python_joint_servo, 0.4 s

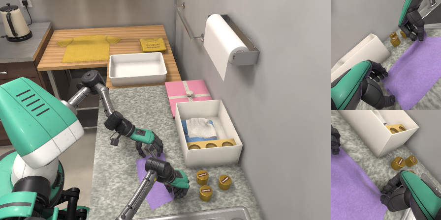R joints 135 44 -97 98 94 -72 37, 605 -108 24, -18 1 -98, 93 33 -17, 0, tips 15 39 123, 20 52 126, 4 51 125, -13 47 122, -28 49 109. L joints 135 55 -96 131 61 -69 74, 541 76 23, 22 -10 -97, -95 19 -24, 51, tips 15 -14 124, 21 -80 125, 4 -80 126, -12 -79 122, -27 -80 109. Torso joints 73. Base. Camera 498 -669 890, 11 76 -64, 99 -13 0
right.servo_j([2.361, 0.771, -1.697, 1.706, 1.647, -1.255, 0.651])
right.gripper.move(0.000)
right.move_thumb(0.015, 0.039, 0.123)
right.move_index(0.020, 0.052, 0.126)
right.move_middle(0.004, 0.051, 0.125)
right.move_ring(-0.013, 0.047, 0.122)
right.move_little(-0.028, 0.049, 0.109)
left.servo_j([2.361, 0.952, -1.676, 2.295, 1.069, -1.204, 1.299])
left.gripper.move(0.051)
left.move_thumb(0.015, -0.014, 0.124)
left.move_index(0.021, -0.080, 0.125)
left.move_middle(0.004, -0.080, 0.126)
left.move_ring(-0.012, -0.079, 0.122)
left.move_little(-0.027, -0.080, 0.109)
torso.move(0.073)
base.move(0.000, 0.000, 0.000)

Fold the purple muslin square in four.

right.servo_j([2.361, 0.770, -1.697, 1.705, 1.647, -1.255, 0.650])
right.move_thumb(0.016, 0.046, 0.121)
right.move_index(0.020, 0.046, 0.123)
right.move_middle(0.004, 0.050, 0.124)
right.move_ring(-0.013, 0.048, 0.122)
left.servo_j([2.350, 0.989, -1.673, 2.323, 1.064, -1.158, 1.252])
left.move_thumb(0.015, -0.013, 0.124)
left.move_index(0.021, -0.079, 0.125)
left.move_middle(0.004, -0.078, 0.125)
left.move_little(-0.027, -0.081, 0.109)
